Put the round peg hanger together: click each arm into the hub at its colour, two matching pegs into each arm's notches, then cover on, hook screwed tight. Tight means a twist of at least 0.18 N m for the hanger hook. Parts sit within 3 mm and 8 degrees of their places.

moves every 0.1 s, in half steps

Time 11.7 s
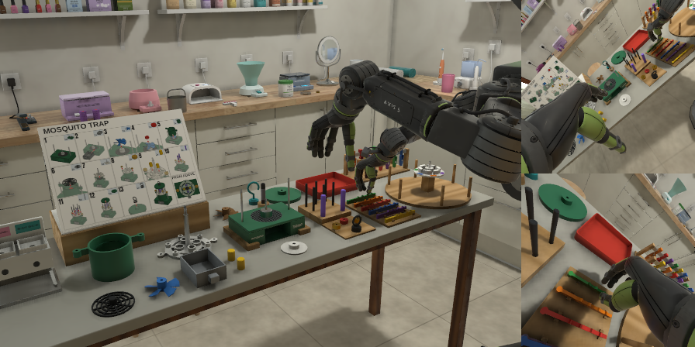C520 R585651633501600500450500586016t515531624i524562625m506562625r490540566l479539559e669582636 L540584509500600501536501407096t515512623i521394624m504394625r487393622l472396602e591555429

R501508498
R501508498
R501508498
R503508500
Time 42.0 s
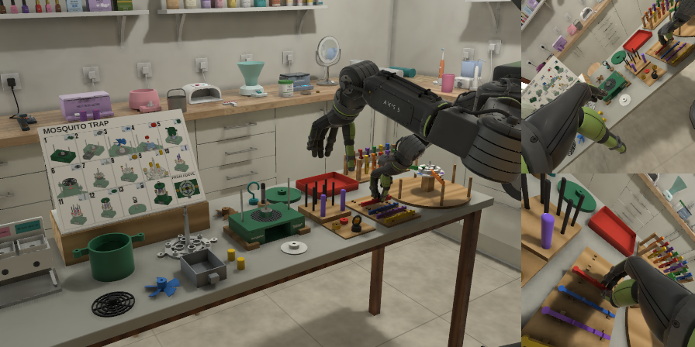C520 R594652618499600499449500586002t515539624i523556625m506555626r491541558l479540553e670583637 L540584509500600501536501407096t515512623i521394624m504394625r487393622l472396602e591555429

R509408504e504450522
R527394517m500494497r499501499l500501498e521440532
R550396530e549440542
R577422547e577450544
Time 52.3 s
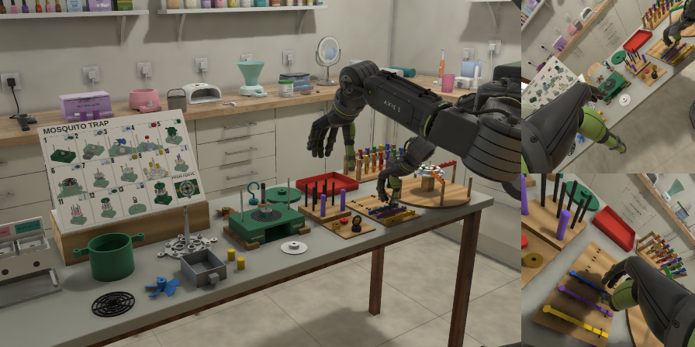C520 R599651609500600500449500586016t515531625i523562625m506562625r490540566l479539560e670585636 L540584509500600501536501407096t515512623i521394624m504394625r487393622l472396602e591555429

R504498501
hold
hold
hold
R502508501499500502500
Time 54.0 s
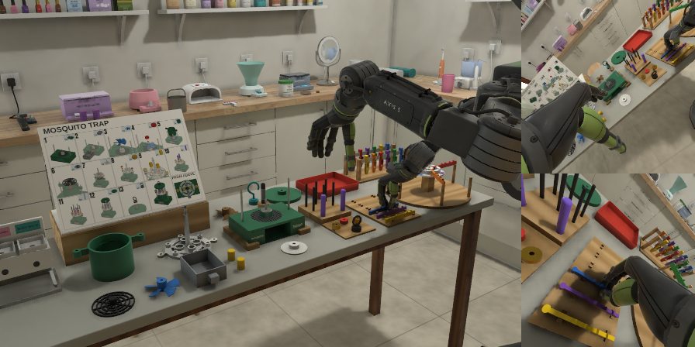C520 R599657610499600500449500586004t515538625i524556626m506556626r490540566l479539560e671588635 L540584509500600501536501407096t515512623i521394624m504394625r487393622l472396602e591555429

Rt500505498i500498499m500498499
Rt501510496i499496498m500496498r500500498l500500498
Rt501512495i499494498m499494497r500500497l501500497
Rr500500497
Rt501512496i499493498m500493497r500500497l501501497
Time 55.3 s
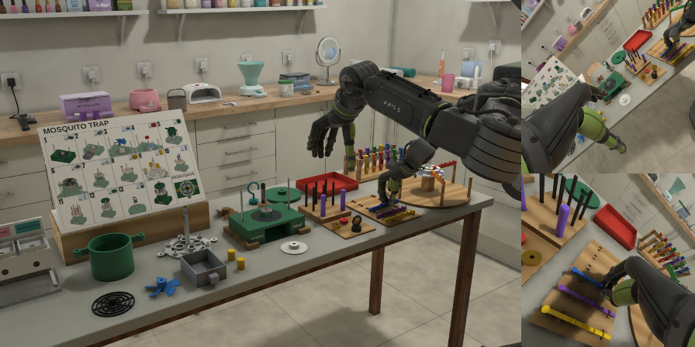C520 R599652610499600500449500586002t516539625i524556626m506556625r491540558l479540552e671585636 L540584509500600501536501407096t515512623i521394624m504394625r487393622l472396602e591555429

R504402505498488499500e509444529
R509394511500470500500e528432540
R519406518500446500500r500502499l500501499e557432548
R524432524498420499500e586434551
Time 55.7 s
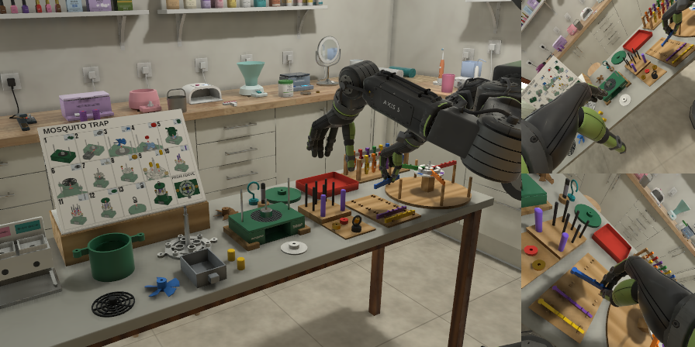C520 R601631612500600500431500572002t516539625i524556626m506556625r490542556l478542551e677571644 L540584509500600501536501407096t515512623i521394624m504394625r487393622l472396602e592555429

R529462528498408499500e601446544
R529484528499406502500e595446532
R528496527499410502500e574446520
R522498525497424500500e546452511
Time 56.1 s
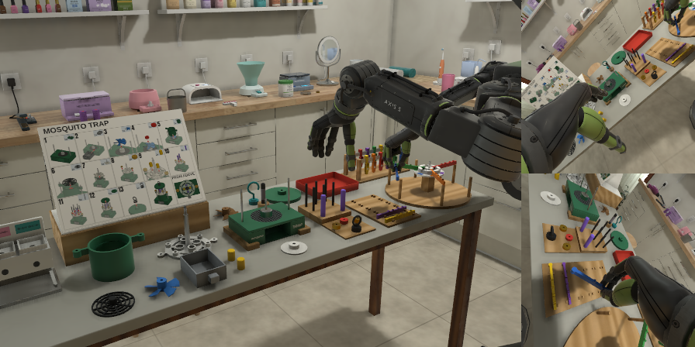C520 R607626618501600500401501512002t516539625i524556626m506556625r490543556l478542551e696559651 L541583509500600501536501407096t515512623i521394624m504394625r487393622l472396602e592555429

R518498520497438500500e525462506
R516500519499444502500
R516498519499446502500
R518498520500446500500
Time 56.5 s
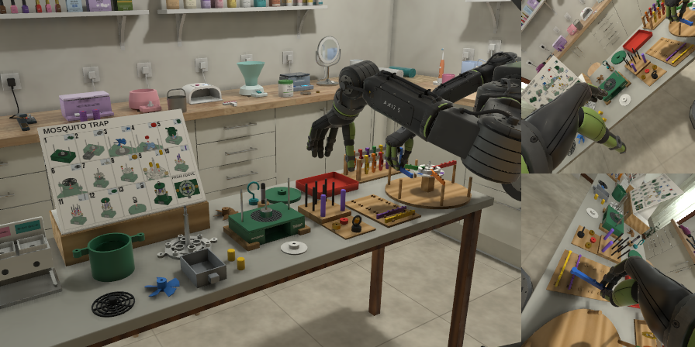C520 R610626622501600500405501469002t516539625i524556626m506556625r490543556l478542551e701553652 L540584509500600501536501407096t515512623i521394624m504394625r487393622l472396602e591555429

R517498517500444500500e504516501
R518500515499442502500e500524500
R521500519499434502500
R525500523500420500500
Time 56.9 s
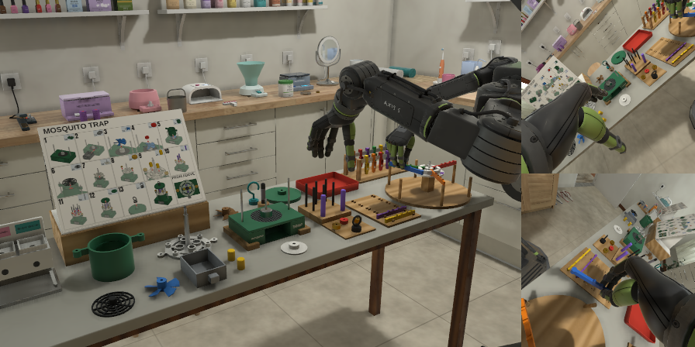C520 R614627626500600500427500432002t516539625i524556626m506556625r490543556l478542551e701558652 L540584509500600501536501407096t515512623i521394624m504394625r487393622l472396602e591556429

R526496526500408500500
R529498528500400500500e439516489
R530500531500394500500e430504485
R531502532500394500500e422500482
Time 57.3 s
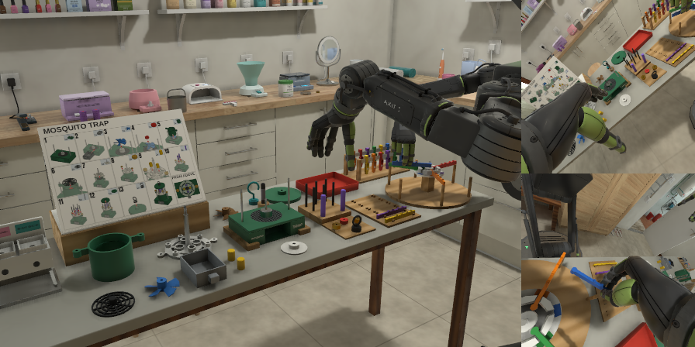C520 R619626632499600500491500400002t516539625i524556626m506556625r490543556l478542551e690562650 L540583509500600501536501407096t515512623i521394624m504394625r487393622l472396602e591555429

R531508529498404499500e431502480
R524512524501422498500
R519522518503444500500
R511526508503470500500
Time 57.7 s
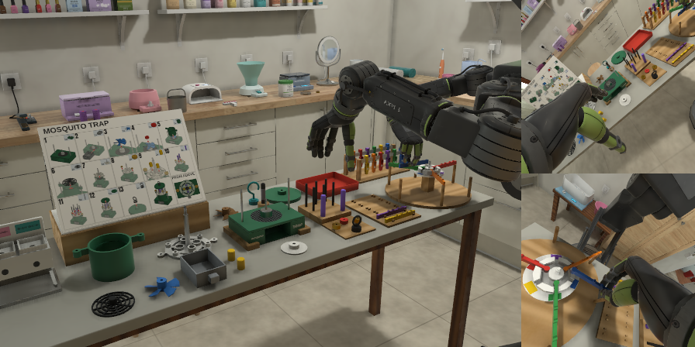C520 R624629637499600499547500412002t516539624i524556626m506556625r490543556l478542551e680563646 L540584509500600501536501407096t515512623i521394624m504394625r487393622l472396602e592555429

R508522503501490498500
R504510501
hold
hold
hold
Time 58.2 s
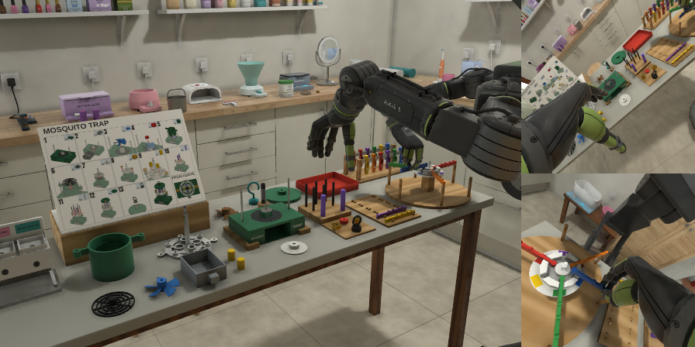C520 R624632638500600500551500414002t516539624i524556626m506556625r490543556l478542551e678565646 L540584509500600501536501407096t515512623i521394624m504394625r487393622l472396602e592555429

Rt502512496i498493497m500495498
hold
hold
R502500501
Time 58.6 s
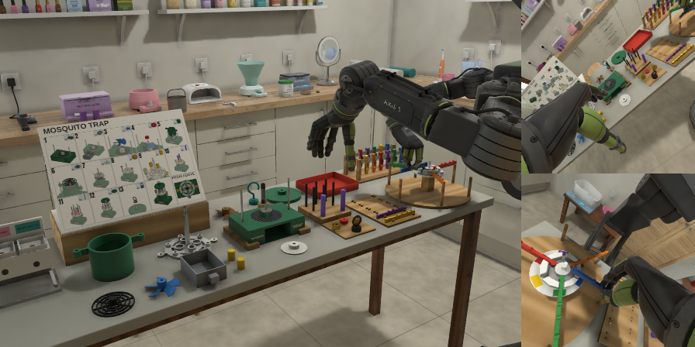C520 R624632638500600500551500414002t516539625i524556625m507556625r490543556l478542551e678565646 L540584509500600501536501407096t515512623i521394624m504394625r487393622l472396602e592555429

R500502500
R500504500498500499500
R500506500
R500508500500502497500
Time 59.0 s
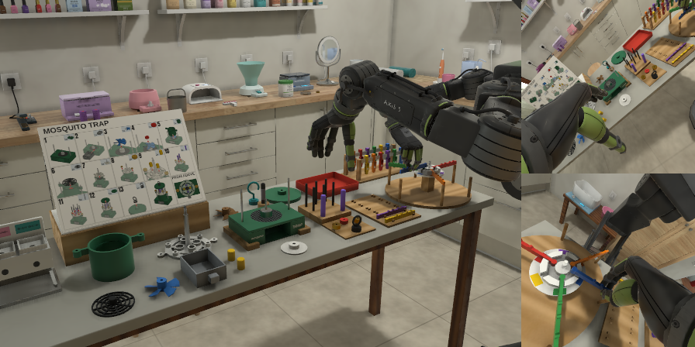C520 R624634638501600499551499414002t516539625i524556625m507556625r490543556l478542551e677566645 L540584509500600501536501407096t515512623i521394624m504394625r487393622l472396602e592555429

R501510498
R503510500
R503508500
R503508500
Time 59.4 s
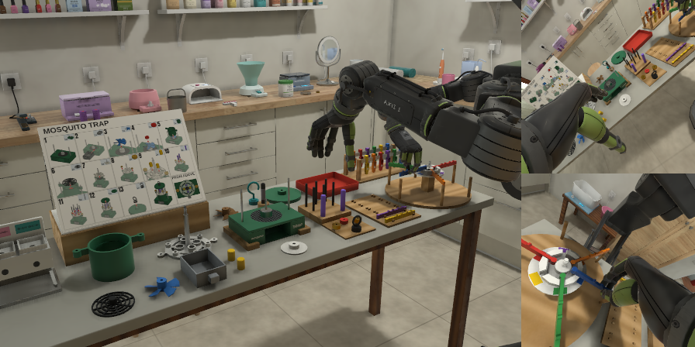C520 R624636638502600499550498413002t516539625i524556625m507556625r490543556l478542551e676567644 L540584509500600501536501407096t515512623i521394624m504394625r487393622l472396602e592555429

R503508500
R502508501
R503508500
R503508500
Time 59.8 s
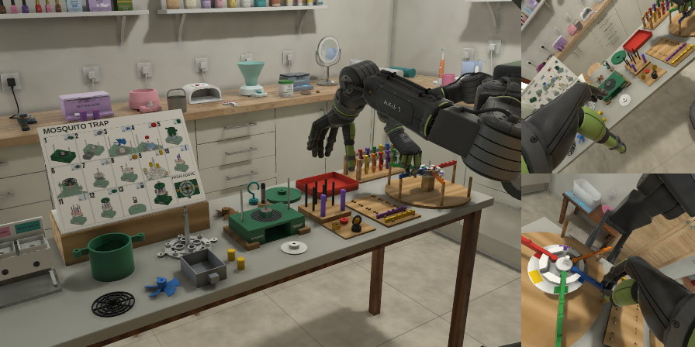C520 R624638638502600499550498413002t516539625i524556625m507556625r490543556l478542551e676569644 L540584509500600501536501407096t515512623i521394624m504394625r487393622l472396602e592555429

R503506500
R503498500
hold
hold
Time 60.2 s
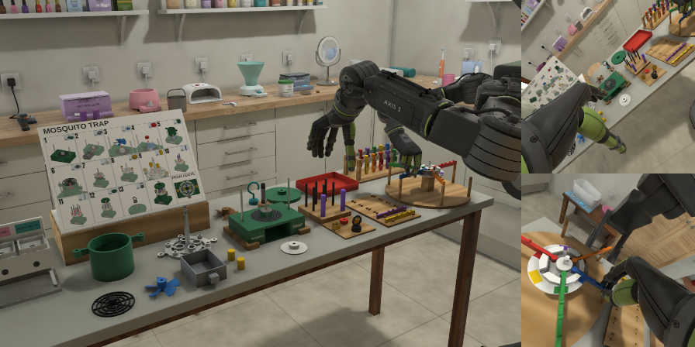C520 R624638638502600499550498413002t516539625i524556625m507556625r490543556l478542551e676569644 L540584509500600501536501407096t515512623i521394624m504394625r487393622l472396602e592555429

hold
hold
hold
R503498500499498502500
Rt502509497i499495498m499496498
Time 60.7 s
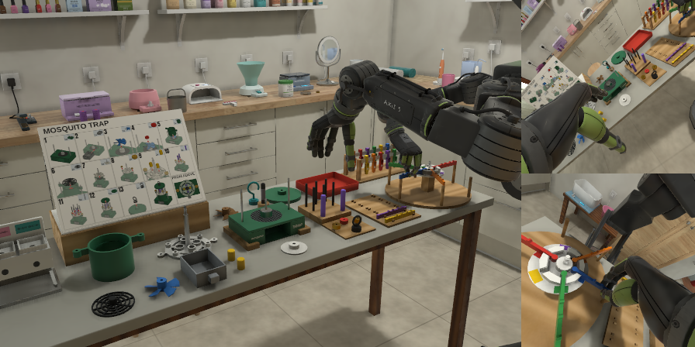C520 R624638638501600499551498414002t516539625i524556625m507556625r490543556l478542551e676569644 L540584509500600501536501407096t515512623i521394624m504394625r487393622l472396602e592555429

R503498500500498500500t501503499i500498499m500498499
Rt500499500i500501500m500501500
Rt500497500i500503500m500503500
Rt500495500i500505500m500505500
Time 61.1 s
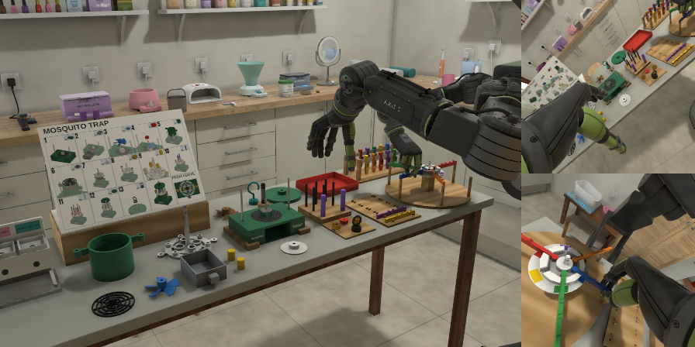C520 R624638638502600499551498414006t516537625i524558625m507558625r490543556l478542551e676569644 L540584509500600501536501407096t515512623i521394624m504394625r487393622l472396602e592555429

Rt500494500i500505500m500505500r500498504l500498503
Rt499496500i500502500m500502500r500499504l500499503
Rr500498507l501498505
R503496500l500499502
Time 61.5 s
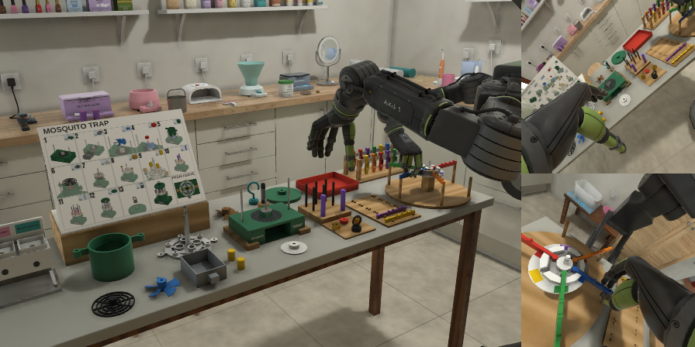C520 R624638638502600499551498414014t515532625i524561625m507561625r490541562l478540555e676569644 L540584509500600501536501407096t515512623i521394624m504394625r487393622l472396602e592555429

R503486500r500500504l500500502
R506474499r500500502l501499503
R520472502r500500502
R540476506l501499503
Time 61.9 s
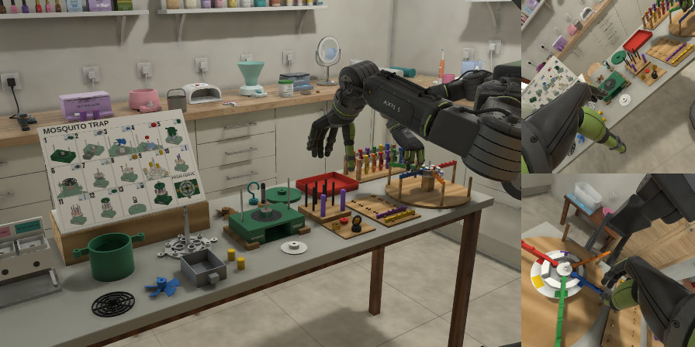C520 R626634638502600499551498414014t515532625i524561625m507561625r490540565l479539558e678567645 L540584509500600501536501407096t515512623i521394624m504394625r487393622l472396602e592555429

R553488508500502503500r500500501
R557500509
R540512506
R518518503500500500500
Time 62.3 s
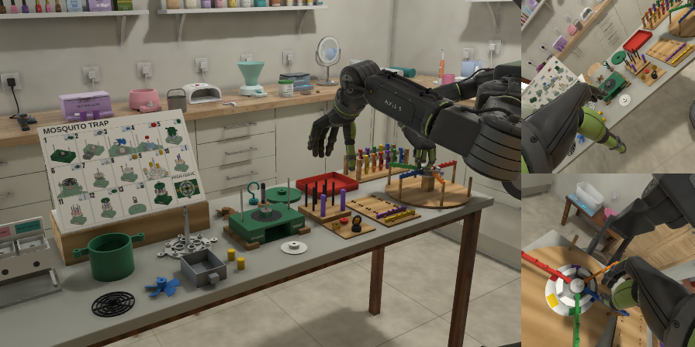C520 R636635639500600499551499414014t515532625i524561625m507561625r490540566l479539559e689566649 L541583509500600501536501407096t515512623i521394624m504394625r487393622l472396602e592555429

R506518499
R503518500e501502498
R506524499e497504498
R506528499498500499500t499499500
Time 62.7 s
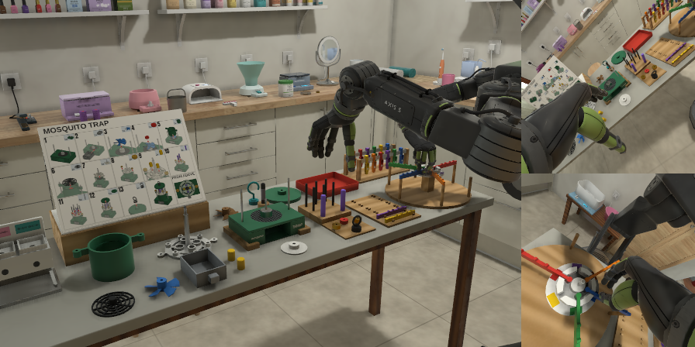C520 R635635640499600501550501414013t516533624i524561625m507561625r490540566l479539559e689566649 L540583509500600501536501407096t515512623i521394624m504394625r487393622l472396602e592555429

hold
hold
hold
R506510499t498497501i500501500m500501500
R506494499
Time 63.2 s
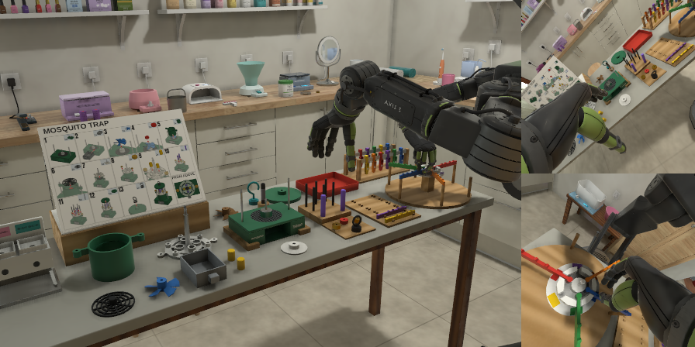C520 R636635640500600501550501414014t515532624i524561625m507561625r490540566l479539559e690566649 L540584509500600501536501407096t515512623i521394624m504394625r487393622l472396602e592555429

R504478498497502498500t498497501
R500466497498508499500t500499501
R494472488500526500500
R486484478499548502500t501501500
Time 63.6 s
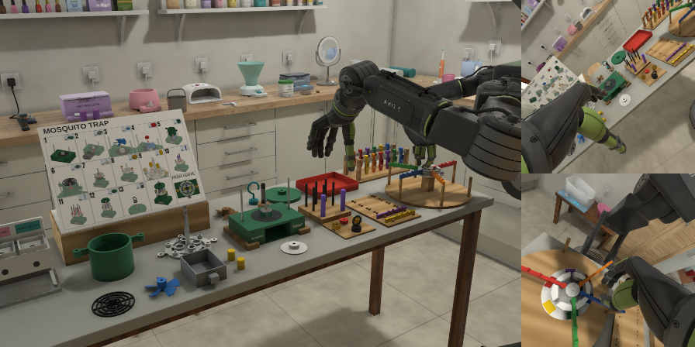C520 R634630638500600500538500407017t514531625i524562625m507562625r490540566l479539559e691564650 L540584509500600501536501407096t515512623i521394624m504394625r487393622l472396602e592555429

R476492468500574500500e537500506
R469496461500596500500e550496508
R465496456500608500500e563496508
R465496456500610500500e567494506
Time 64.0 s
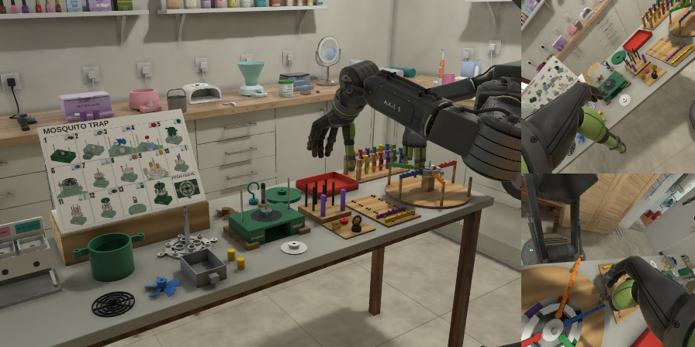C520 R627630629501600500468501405016t515531625i524562625m507562625r490540566l479539559e702564651 L540584509500600501536501407096t515512623i521394624m504394625r487393622l472396602e592555429

R467496460499596502500e554488504
R473498466500582503500e532474503
R475498470502574501500e515464503
R478498472500566503500e503464502
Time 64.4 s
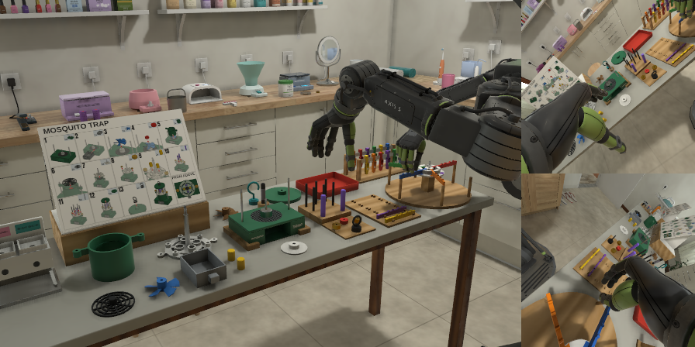C520 R621629622501600500420501441016t515531625i524562625m507562625r490540566l479539559e708559652 L540583509500600501536501407096t515512623i521394624m504394625r487393622l472396602e592555429

R481498475500558503500
R485498477499554502500e493494500 Le499500502
R486498475500552500500e498532499
R484500474500558500500e495568494
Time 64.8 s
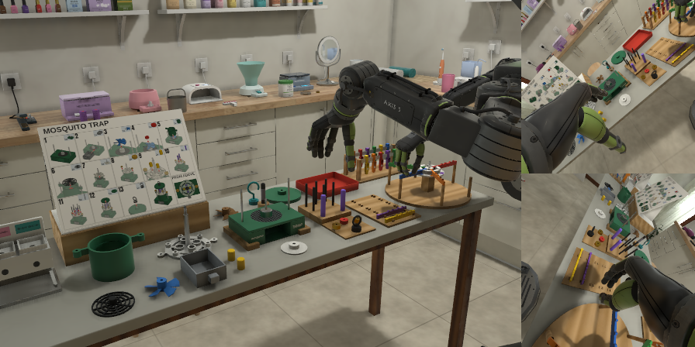C520 R617629617501600500403501476016t515531625i524562625m507562625r490540566l479539559e707558652 L540584509500600501536501407096t515512623i521394624m504394625r487393622l472396602e592555429

R477498474502568501500e485592487
R475498473502576501500e465596480
R470500469502586501500
R466502461500598500500
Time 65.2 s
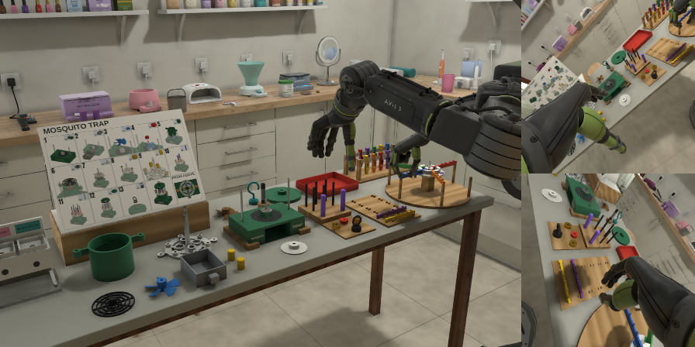C520 R611630610500600499406500535016t515531625i524562625m507562625r490540566l479539559e700577648 L540584509500600501536501407096t515512623i521394624m504394625r487393622l472396602e592554429

R464516457500602500500e372560449
R467542460503596500500e374556436
R477566469504574498500e410558434
R488582482504546498500e453556445
